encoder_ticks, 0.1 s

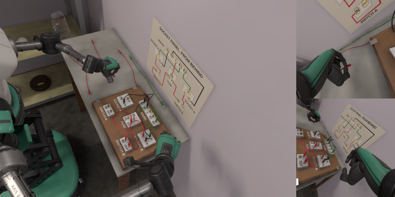R joints 114 83 -87 78 131 -67 -54, 565 -443 169, 22 21 -95, 68 67 31, 9, tips 17 28 106, 18 62 108, 6 44 74, -10 41 66, -21 39 60. L joints 84 18 -68 100 24 -113 75, 575 45 59, 7 19 -98, -93 -33 -13, 0, tips 18 -37 106, 20 -54 108, 6 -45 62, -10 -42 56, -22 -41 51. Torso joints 153. Base. Camera 312 -644 900, 35 46 -82, 87 -48 10
3341,2990,1062,2933,3540,1287,1433,9,17,28,106,18,62,108,6,44,74,-10,41,66,-21,39,60,2999,2255,1271,3189,2324,765,2902,0,18,-37,106,20,-54,108,6,-45,62,-10,-42,56,-22,-41,51,153,0,0,2048

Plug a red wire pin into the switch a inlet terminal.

3341,2990,1062,2933,3540,1287,1433,6,18,31,107,18,61,108,7,44,75,-10,41,65,-21,39,60,3039,2219,1240,3191,2326,744,2832,0,19,-43,103,20,-48,105,6,-45,62,-10,-44,56,-21,-41,51,153,0,0,2048
